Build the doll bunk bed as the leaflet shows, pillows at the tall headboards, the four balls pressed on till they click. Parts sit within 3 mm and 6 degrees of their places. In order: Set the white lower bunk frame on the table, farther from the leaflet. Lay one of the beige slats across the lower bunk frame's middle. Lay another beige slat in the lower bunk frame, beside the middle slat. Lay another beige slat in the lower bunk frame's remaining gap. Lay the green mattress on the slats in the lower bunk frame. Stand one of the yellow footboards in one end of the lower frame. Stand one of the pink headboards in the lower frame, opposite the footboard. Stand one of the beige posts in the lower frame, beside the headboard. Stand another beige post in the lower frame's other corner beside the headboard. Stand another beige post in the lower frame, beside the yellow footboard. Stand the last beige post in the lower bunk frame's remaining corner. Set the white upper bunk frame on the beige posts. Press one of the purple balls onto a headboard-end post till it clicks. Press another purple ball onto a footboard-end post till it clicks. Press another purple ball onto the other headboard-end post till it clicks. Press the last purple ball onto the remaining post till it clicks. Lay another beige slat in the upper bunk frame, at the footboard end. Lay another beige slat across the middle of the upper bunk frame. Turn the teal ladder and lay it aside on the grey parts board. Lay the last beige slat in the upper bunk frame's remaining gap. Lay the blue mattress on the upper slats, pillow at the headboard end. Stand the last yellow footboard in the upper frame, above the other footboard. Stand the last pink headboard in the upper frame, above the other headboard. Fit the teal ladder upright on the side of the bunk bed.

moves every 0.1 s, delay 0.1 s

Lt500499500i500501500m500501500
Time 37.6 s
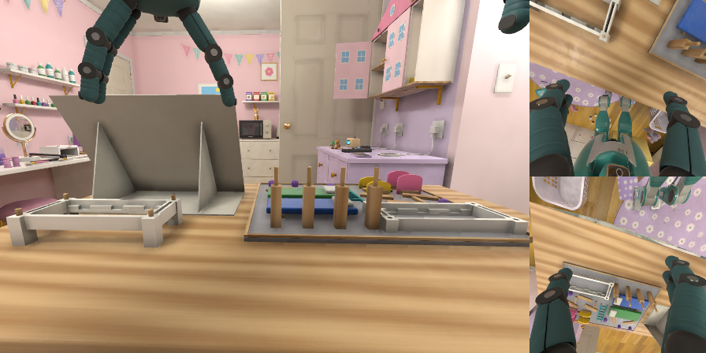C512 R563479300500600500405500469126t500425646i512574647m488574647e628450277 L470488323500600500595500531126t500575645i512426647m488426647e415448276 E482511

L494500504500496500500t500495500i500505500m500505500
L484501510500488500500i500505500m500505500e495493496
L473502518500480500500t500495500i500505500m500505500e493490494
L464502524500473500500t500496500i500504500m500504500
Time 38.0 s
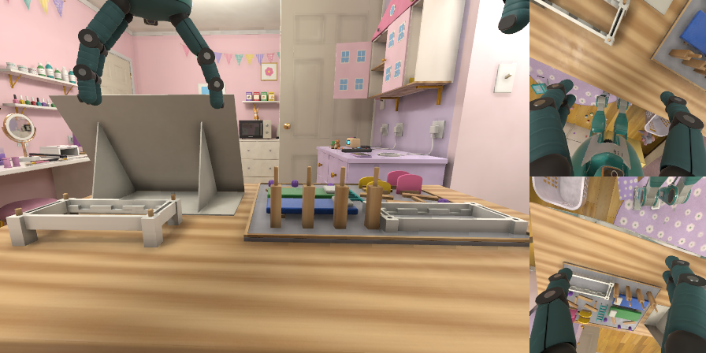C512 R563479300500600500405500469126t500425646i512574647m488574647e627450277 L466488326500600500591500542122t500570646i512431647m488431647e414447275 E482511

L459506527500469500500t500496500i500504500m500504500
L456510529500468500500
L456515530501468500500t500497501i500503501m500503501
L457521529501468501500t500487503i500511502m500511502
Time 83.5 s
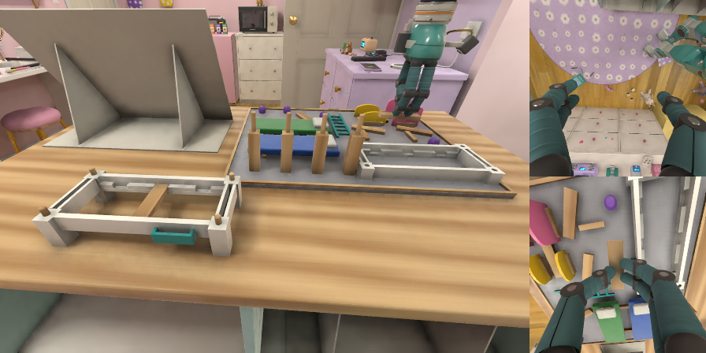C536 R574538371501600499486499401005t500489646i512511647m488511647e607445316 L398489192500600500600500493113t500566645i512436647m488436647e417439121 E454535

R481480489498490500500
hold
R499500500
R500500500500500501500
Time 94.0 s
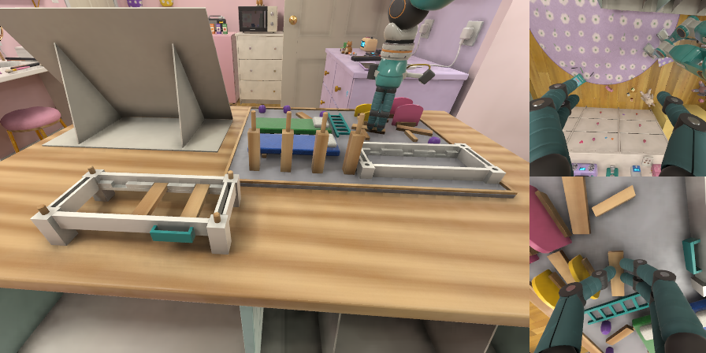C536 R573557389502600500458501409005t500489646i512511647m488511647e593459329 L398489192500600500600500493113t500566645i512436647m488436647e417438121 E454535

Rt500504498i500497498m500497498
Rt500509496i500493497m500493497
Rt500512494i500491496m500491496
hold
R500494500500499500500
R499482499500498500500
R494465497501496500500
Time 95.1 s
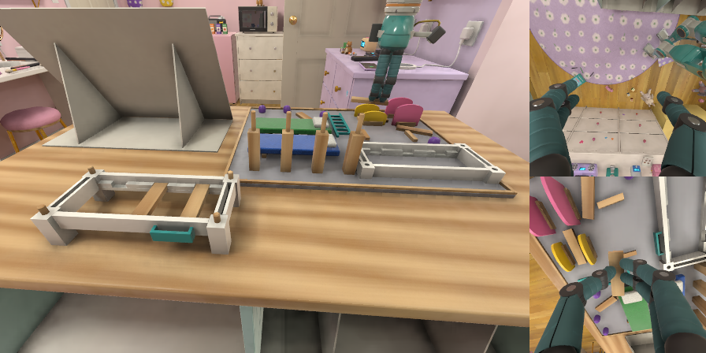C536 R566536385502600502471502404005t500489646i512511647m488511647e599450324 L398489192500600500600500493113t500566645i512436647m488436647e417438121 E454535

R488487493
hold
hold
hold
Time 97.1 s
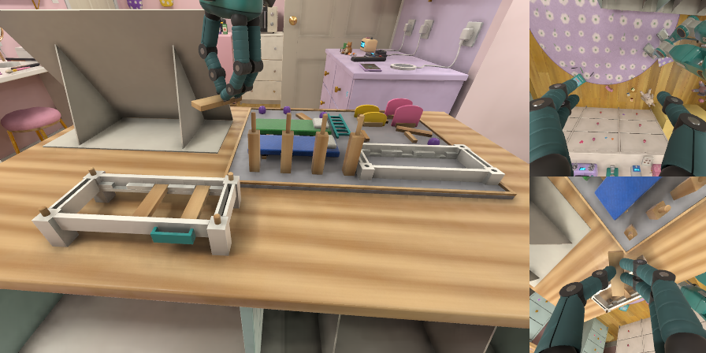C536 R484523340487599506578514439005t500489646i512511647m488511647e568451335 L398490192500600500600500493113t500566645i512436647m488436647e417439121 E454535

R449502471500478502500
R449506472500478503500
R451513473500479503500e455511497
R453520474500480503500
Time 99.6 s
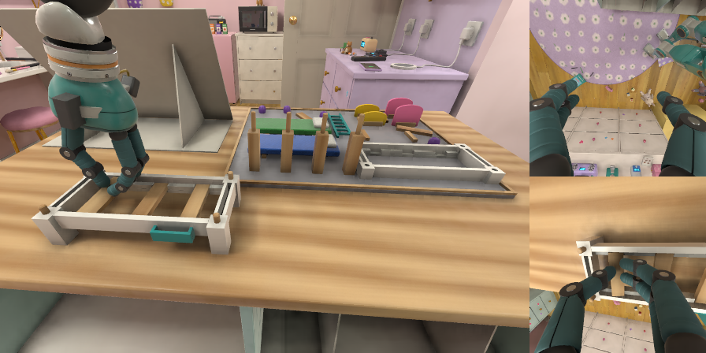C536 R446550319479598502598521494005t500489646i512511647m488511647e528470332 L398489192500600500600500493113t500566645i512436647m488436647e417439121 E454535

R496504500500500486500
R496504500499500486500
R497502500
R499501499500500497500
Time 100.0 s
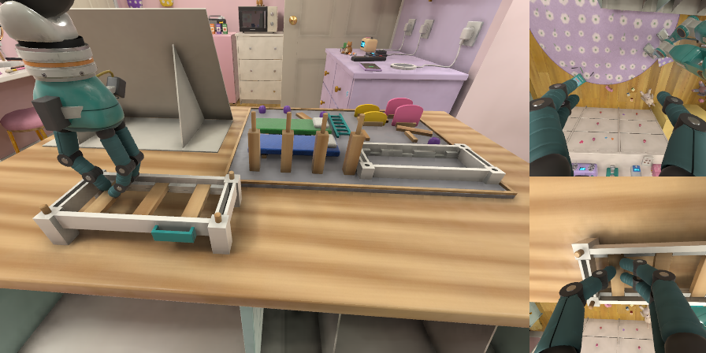C536 R445552319497600501600503494005t500489646i512511647m488511647e518471328 L398489192500600500600500493113t500566645i512436647m488436647e417439121 E454535

hold
hold
hold
R500500500t500508496i500494497m500494497
Rt500501499i500499499m500499499
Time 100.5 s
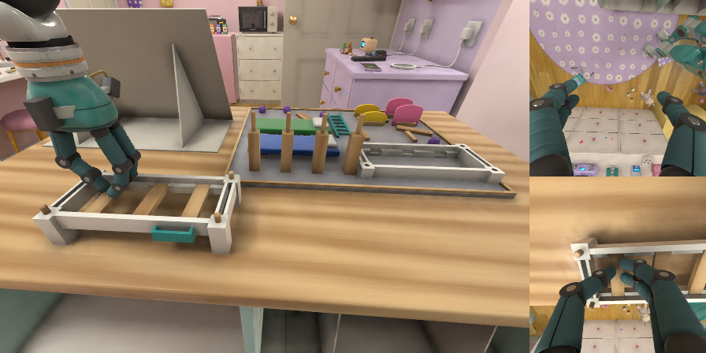C536 R445552319500600501600500494005t500489646i512511647m488511647e516471327 L398489192500600500600500493113t500566645i512436647m488436647e417439121 E454535

Rt500496500i500503500m500503500
Rt500495500i500504500m500504500
hold
Rt500498500
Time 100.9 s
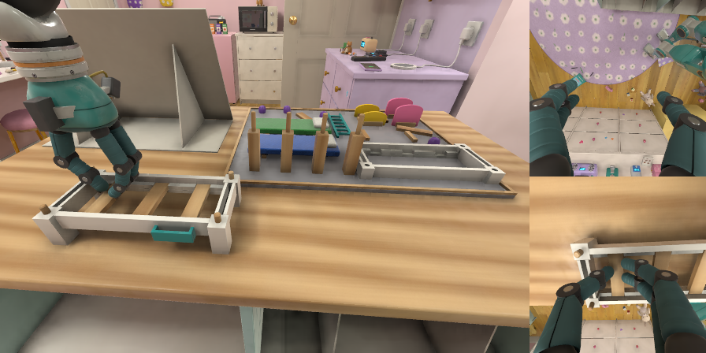C536 R445552319500600501600500494010t500486645i512513647m488513647e516471327 L398489192500600500600500493113t500566645i512436647m488436647e417439121 E454535

hold
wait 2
R501487500t500492500i500509500m500509500
R504473500500502500500t500483500i500517500m500517500
R514460504500506500500t500477500i500524500m500524500
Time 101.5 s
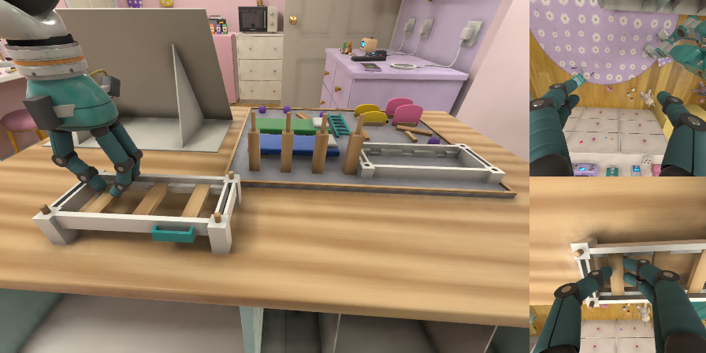C536 R445550319500600501600501494017t500482645i512516647m488516647e516470327 L398489192500600500600500493113t500566645i512436647m488436647e417439121 E454535

R526456507500510500500t500481500i500519500m500519500
R537460514500515500500e538470515
R546470520499518499500
R551480524499520499500
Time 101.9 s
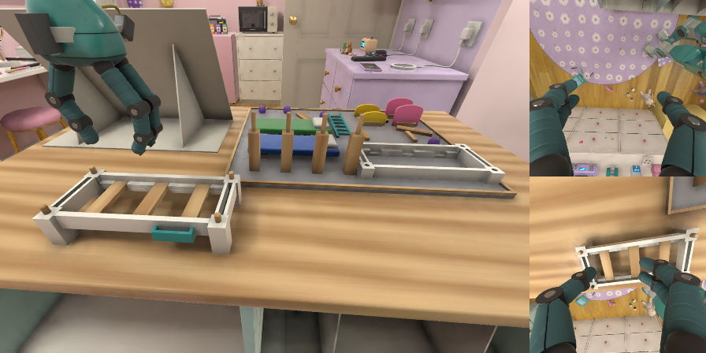C536 R455532322499600502598502480063t500459646i512539647m488539647e528458332 L398489192500600500600500493113t500566645i512436647m488436647e417439121 E454535

R553487525500522499500
R553494527500523499500
R552497529499523499500
R551499531499523499500
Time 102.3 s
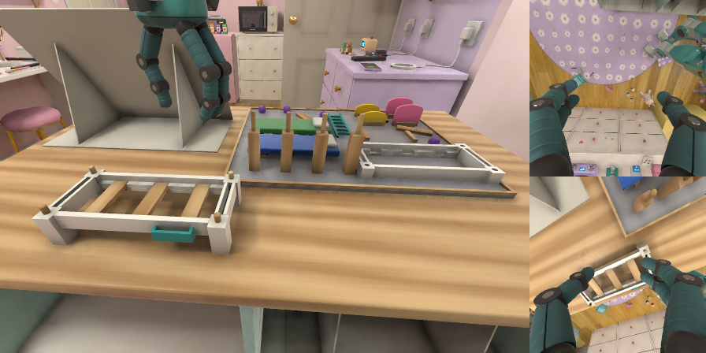C536 R474526331500600502589501453066t500458646i512540647m488540647e550452336 L398489192500600500600500493113t500566645i512436647m488436647e417438121 E454535

R548500532500524500500
R547501535500524499500e541492493
R546500537499524499500
R544500539500524500500
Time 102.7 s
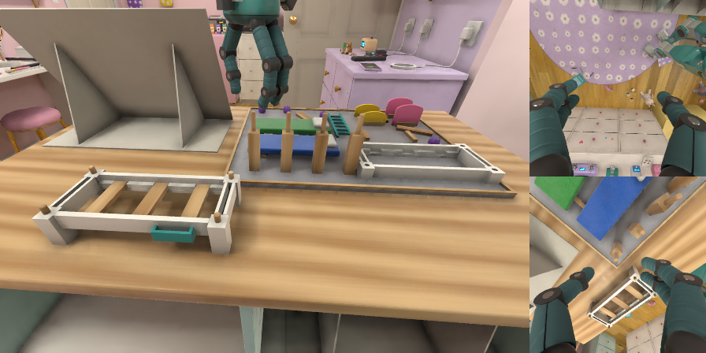C536 R499526347501600501563501423066t500458646i512540647m488540647e570450335 L398489192500600500600500493113t500566645i512436647m488436647e417439121 E454535

R543502540500523499500
R541503543500523499500
R539506544500522500500
R538513543500521500500
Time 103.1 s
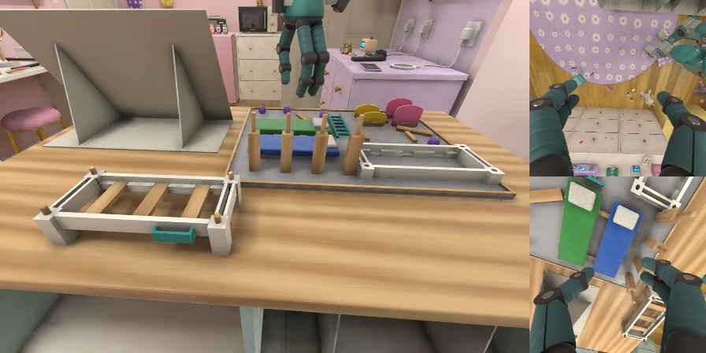C536 R518526364502600500532500405066t500458646i512540647m488540647e582450332 L398490192500600500600500493113t500566645i512436647m488436647e417439121 E454535

R536520542500520500500
R530531538500517500500
R523539531500514500500
R513537520501510499500e488515506
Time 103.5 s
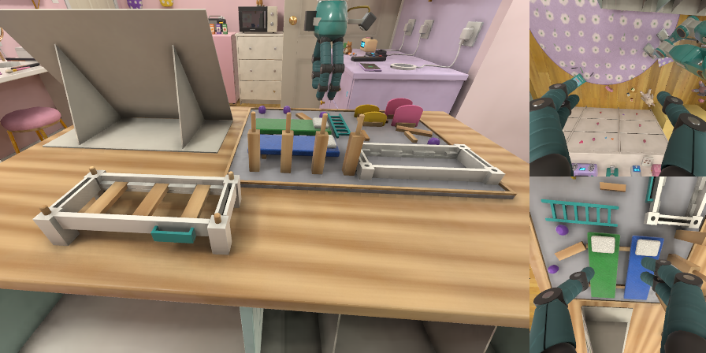C536 R534535382502600499503499400066t500458646i512540647m488540647e583454332 L398490192500600500600500493113t500566645i512436647m488436647e417439121 E454535

R505529511501505499500
R500515504501502500500
R500506501
hold
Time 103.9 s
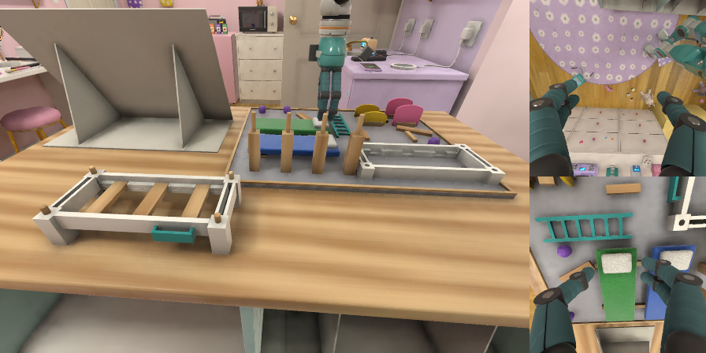C536 R538547388503600499494499400066t500458646i512540647m488540647e579460334 L398490192500600500600500493113t500566645i512436647m488436647e417439121 E454535

hold
R500507500
R499514501
R499516501
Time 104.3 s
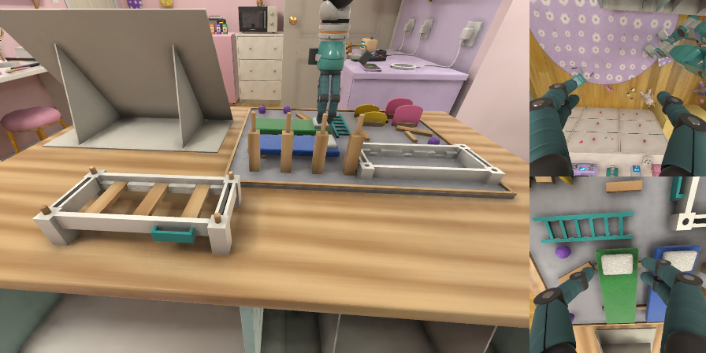C536 R538550388503600500493500400066t500458646i512540647m488540647e579460334 L398490192500600500600500493113t500566645i512436647m488436647e417439121 E454535

R499513501
R500507500
hold
hold
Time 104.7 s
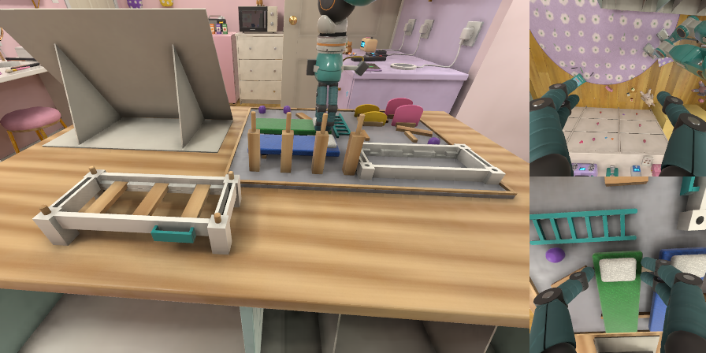C536 R537554388502600500493500400066t500458646i512540647m488540647e577463335 L398490192500600500600500493113t500566645i512436647m488436647e417439121 E454535

Rt500504500i500496500m500496500
Rt500505500i500495500m500495500
Rt500505500i500495500m500495500
Rt500505500i500495500m500495500
Rt500505500i500495500m500495500
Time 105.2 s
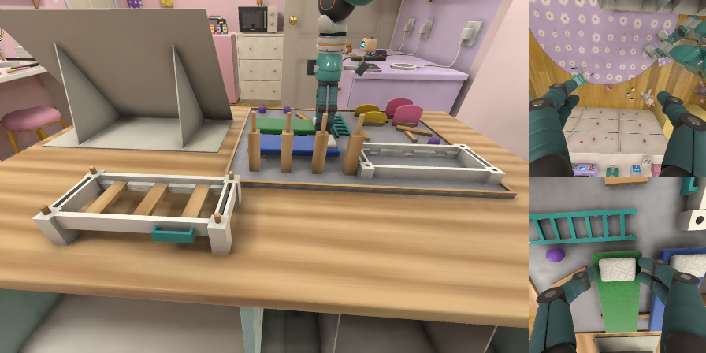C536 R537554388502600500493500400057t500463646i512536647m488536647e577463335 L398490192500600500600500493113t500566645i512436647m488436647e417439121 E454535

Rt500505500i500495500m500495500
Rt500504499i500497499m500497499
Rt500511497i500492498m500492498
Rt500519495i500486497m500486497
R500499500500499500500t500521495i500484497m500484497
R500491500500498500500
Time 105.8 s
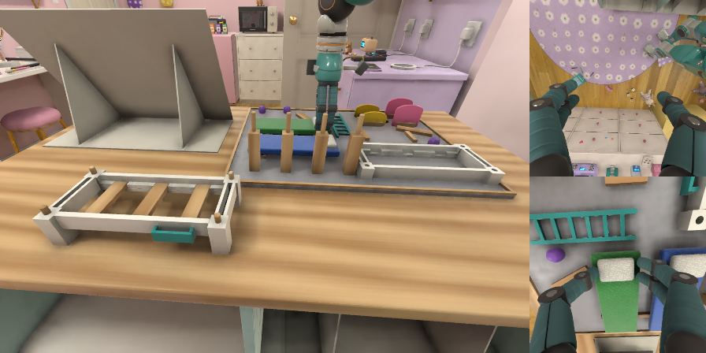C536 R537554388502600500493500400053t500465645i512535647m488535647e577463335 L398490192500600500600500493113t500566645i512436647m488436647e417439121 E454535

R499480499500497500500
R496468496500493500500
R492460493500488500500
R487457489500483500500
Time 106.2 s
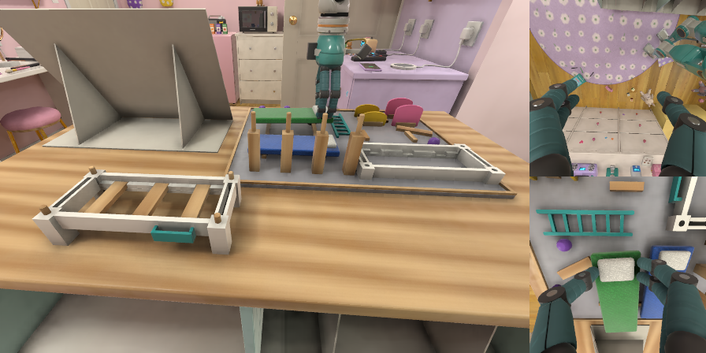C536 R536544387502600500502500400053t500465645i512535647m488535647e579459334 L398490192500600500600500493113t500566645i512436647m488436647e417439121 E454535

R482460485500479500500
R477464482500476500500
R474469479500474500500
R474477479500475500500
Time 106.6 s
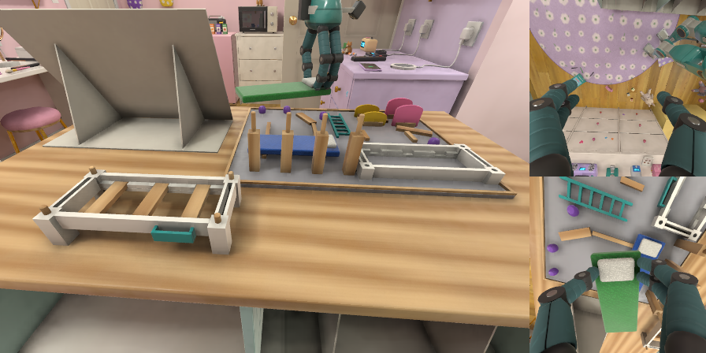C536 R527527381502600501533500406053t500465645i512535647m488535647e581452332 L398490192500600500600500493113t500566645i512436647m488436647e417439121 E454535

R477483481500478500500
R486492489499487500500
hold
R500500500
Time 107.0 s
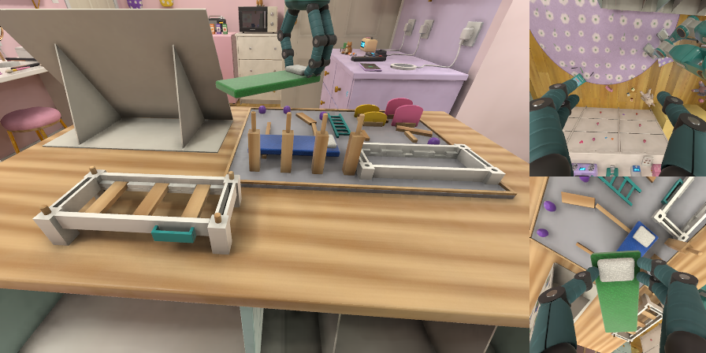C536 R519521374502600501557500418053t500465645i512535647m488535647e580450333 L398490192500600500600500493113t500566645i512436647m488436647e417439121 E454535

hold
R498499499500499500500
R488496491500490500500e495495500
R477492482500479500500
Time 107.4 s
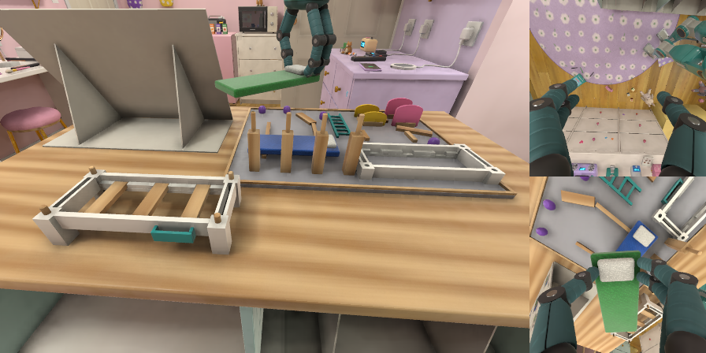C536 R519521374502600501558499419053t500465645i512535647m488535647e579450333 L398490192500600500600500493113t500566645i512436647m488436647e417439121 E454535

R470491476500473501500
R467493474500470500500
R466493474500469500500
R466495473499469500500
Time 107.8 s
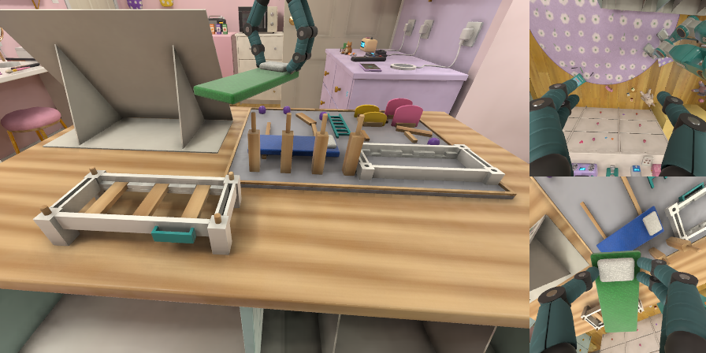C536 R505518364501600501586499449053t500465645i512535647m488535647e574449334 L398490192500600500600500493113t500566645i512436647m488436647e417439121 E454535

R467497473499470500500
R467498474500469500500
R466499474500469501500e473499503
R466499473500469500500
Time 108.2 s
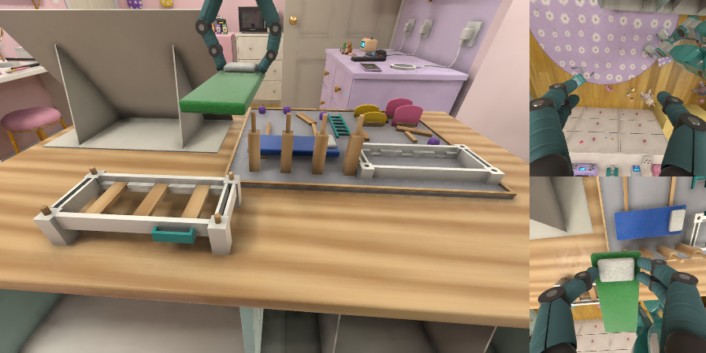C536 R491516352501600501600499494053t500465645i512535647m488535647e564450336 L398490192500600500600500493113t500566645i512436647m488436647e417439121 E454535

R466500473500469500500
R466500474500469500500
R466502474499470500500
R466503474499470500500
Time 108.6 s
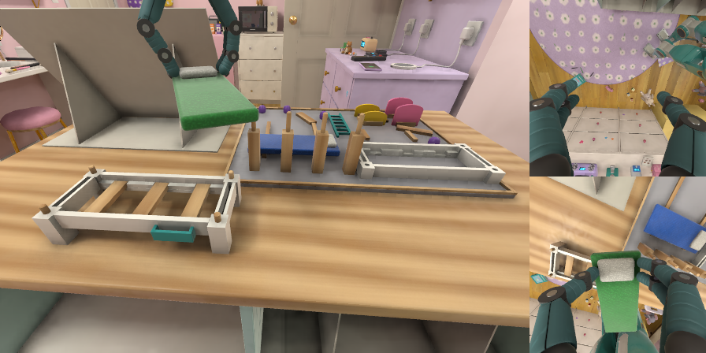C536 R476516341501600501592499540053t500465645i512535647m488535647e551450336 L398489192500600500600500493113t500566645i512436647m488436647e417438121 E454535

R467505474500469500500
R466507474500469500500
R466510474500469500500
R466515474500470500500
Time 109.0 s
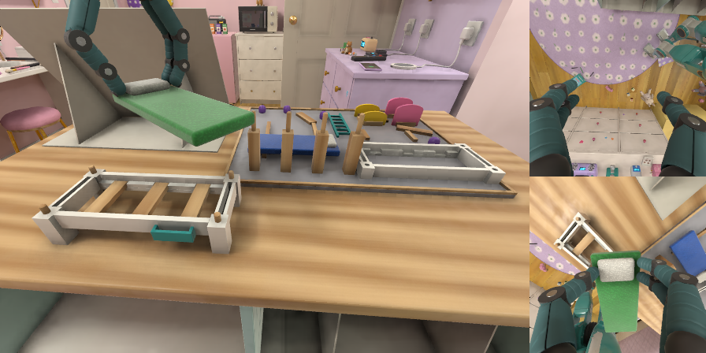C536 R463518331502600500569499573053t500465645i512535647m488535647e536453334 L398489192500600500600500493113t500566645i512436647m488436647e417438121 E454535

R467522474500470500500e465511487
R470529476500471500500
R475536481500474501500
R481543486500479501500
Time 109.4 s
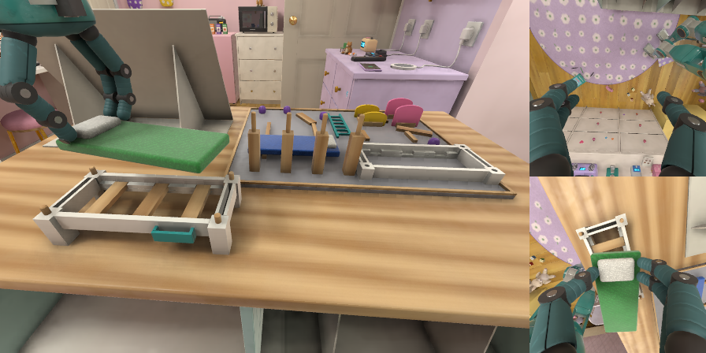C536 R447530319502600501525499597053t500465645i512535647m488535647e521458329 L398490192500600500600500493113t500566645i512436647m488436647e417439121 E454535

R489537492501486501500
R495527496501492500500
R499514499
hold
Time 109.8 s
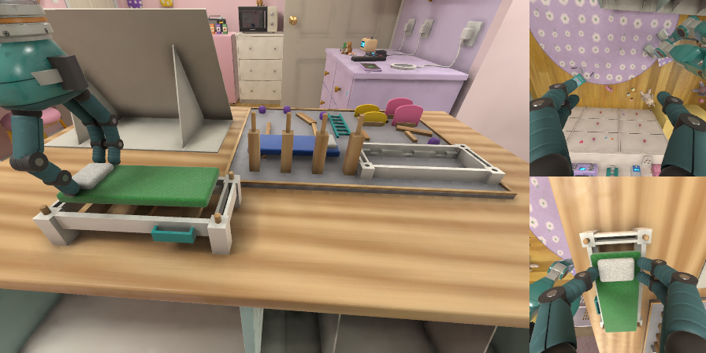C536 R443544315502600501506498600053t500465645i512535647m488535647e514467325 L398490192500600500600500493113t500566645i512436647m488436647e417439121 E454535

hold
hold
R500504501
R499508502500501501500
R499510502
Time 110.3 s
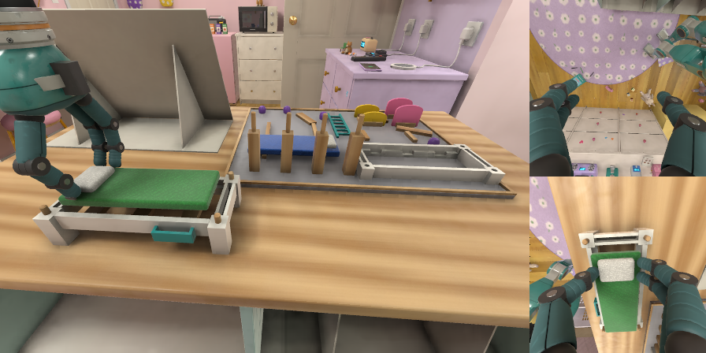C536 R443545316502600502507498600053t500465645i512535647m488535647e514468325 L398490192500600500600500493113t500566645i512436647m488436647e417439121 E454535

R500508501
R500506500
R500503500
hold
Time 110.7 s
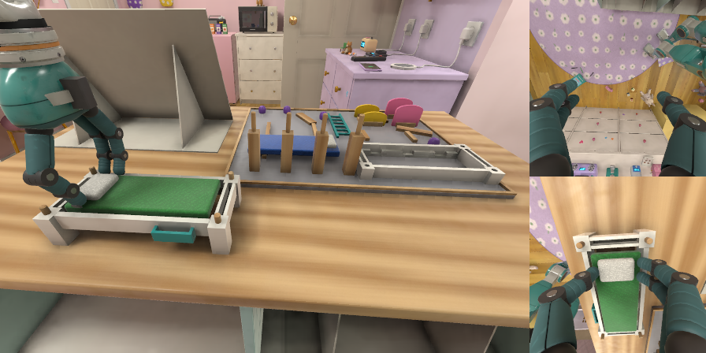C536 R443548316501600502507498600053t500465645i512535647m488535647e514470325 L398490192500600500600500493113t500566645i512436647m488436647e417439121 E454535

hold
Rt500518496i500485497m500485497
R500499500t500509498i500493499m500493499
Rt500498500i500502500m500502500
Rt500494500i500505500m500505500
Rt500493500i500506500m500506500
Rm500504500
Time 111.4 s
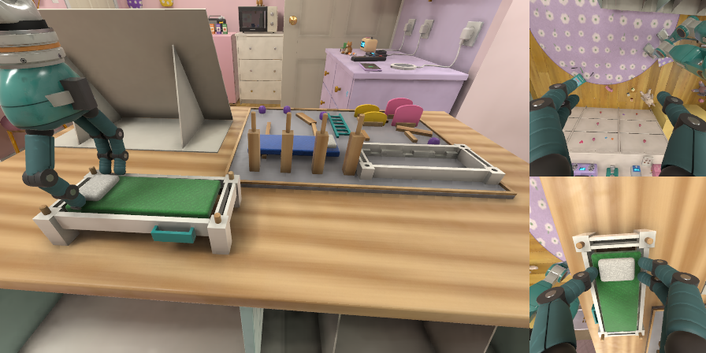C536 R443548316501600502507498600059t500462645i512537647m488537647e514470325 L398490192500600500600500493113t500566645i512436647m488436647e417439121 E454535

R500498500t500498500i500502500
R500489500
R500481500
R500485500
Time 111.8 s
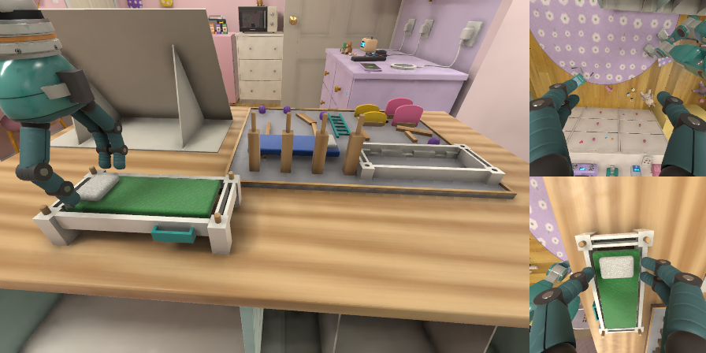C536 R443545316501600502507498600065t500458645i512540647m488540647e514469325 L398490192500600500600500493113t500566645i512436647m488436647e417439121 E454535

hold
hold
hold
R502486501500503500500t500504500i500496500m500496500
R506471503500507500500t500512500i500488500m500488500
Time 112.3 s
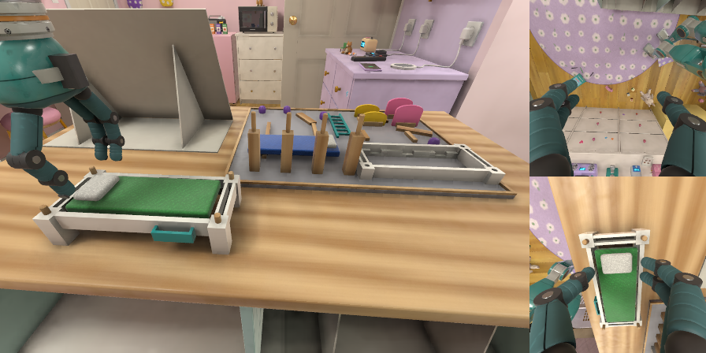C536 R443543316501600502507498600065t500458645i512540647m488540647e514467326 L398490192500600500600500493113t500566645i512436647m488436647e417439121 E454535

R515461509500513500500t500512500i500488500m500488500
R526460516499519500500t500512500i500488500m500488500
R536465523499524500500t500512500i500487500m500487500
R542475527500527500500t500502499i500498499m500498499
